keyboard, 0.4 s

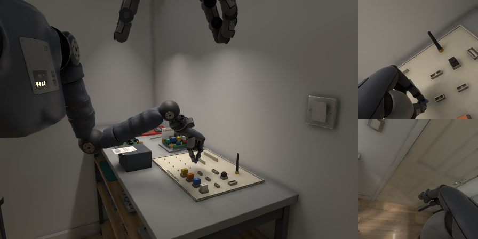R -8 -39 303, 0 100 0, 100 0 6, 96, tips 15 -12 123, 21 106 124, 4 106 125, -13 107 122, -28 104 102. L 61 349 888, 0 100 0, -84 0 -54, 0, tips 15 -39 124, 16 -54 126, 6 -44 64, -10 -41 57, -21 -40 52. Base. Camera 414, 0 21 98, 100 0 0

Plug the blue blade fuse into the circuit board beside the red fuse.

L> a68 r25 w62 l1 little 0 -1 -1
